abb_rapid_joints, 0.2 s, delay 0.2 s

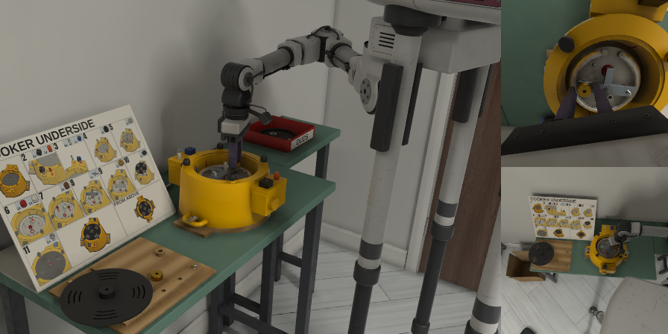R joints 30 96 -93 131 -87 84 -114, 533 208 888, 0 0 -100, -57 82 0, 31. Torso joints 634. Base. Camera -462 1044 1447, 68 -61 -41, -65 -76 4
MoveAbsJ [30.2,95.7,-93.1,131.4,-87.5,84.1,-113.7], vmax, fine, tool0;
g_MoveTo 31.3;
Set_torso [633.7];
Set_base [0.0,0.0,0.0];

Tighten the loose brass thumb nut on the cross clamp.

MoveAbsJ [30.3,95.3,-92.9,131.5,-87.8,84.4,-151.6], vmax, fine, tool0;
g_MoveTo 0.3;
Set_base [-0.1,-0.2,0.0];
